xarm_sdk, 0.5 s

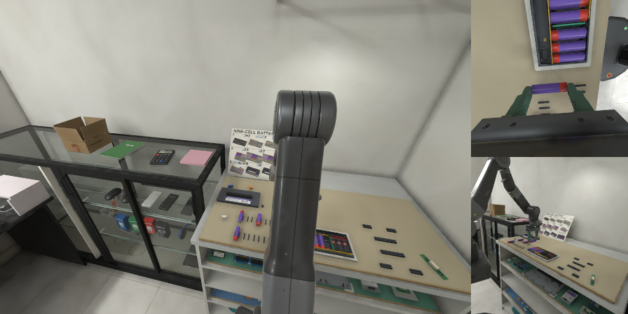R 511 40 932, 0 1 -100, -98 -17 0, 64. Base. Camera -85 35 1552, 80 33 -50, 38 -93 0
arm.set_servo_cartesian([511.1, 39.8, 932.1, 179.8, 0.5, -79.9])
arm.set_gripper_position(493)
base.move(0.0, 0.0, 0.0)

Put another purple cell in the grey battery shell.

arm.set_servo_cartesian([499.3, -90.1, 930.8, 179.7, 0.1, -79.9])
arm.set_gripper_position(408)
base.move(-0.1, 0.1, 0.0)
